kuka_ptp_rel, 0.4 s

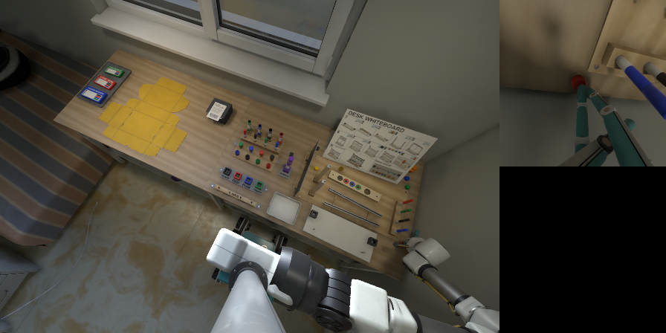R joints -25 101 -32 108 40 -31 72, 384 -646 31, 25 -24 -94, 93 -22 30, 48, tips 0 79 173, -2 10 213, 0 -1 212. Torso joints 402. Base. Camera 37 13 1155, 33 16 -93, 42 -91 -1

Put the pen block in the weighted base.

PTP_REL {A1 3.13, A2 1.07, A3 -5.65, A4 3.73, A5 -6.57, A6 -0.58, A7 7.06}
GRIP(46.8)
SET_middle({middle_x -1.2, middle_y -0.2, middle_z 0.5})
